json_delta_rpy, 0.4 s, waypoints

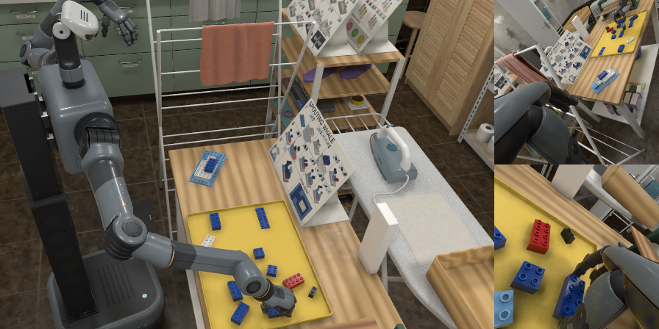R 431 -681 826, -1 0 -100, 92 -38 0, 39, tips 17 9 124, 27 86 125, 6 43 75, -13 41 66. L 280 410 1204, 0 0 -100, -66 75 0, 96, tips 17 13 122, 29 -106 123, 6 -107 125, -18 -107 121. Base. Camera -72 -1281 2129, 37 63 -68, 89 -44 7

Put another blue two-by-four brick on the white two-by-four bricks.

{"right": {"position": {"x": 0.8, "y": 19.5, "z": 31.0}, "rotation": {"roll": 0.0, "pitch": -0.1, "yaw": 0.3}, "grip": 0.23, "thumb": {"thumb_x": 2.0, "thumb_y": 21.2, "thumb_z": -2.0}, "index": {"index_x": -1.3, "index_y": -21.9, "index_z": -1.8}, "middle": {"middle_x": 0.0, "middle_y": 0.1, "middle_z": -5.3}, "ring": {"ring_x": 0.0, "ring_y": 0.1, "ring_z": -4.8}}, "left": {"position": {"x": -0.1, "y": 0.4, "z": 0.0}}, "base": {"forward": 0.0, "left": -0.1, "turn_left": 0.0}}
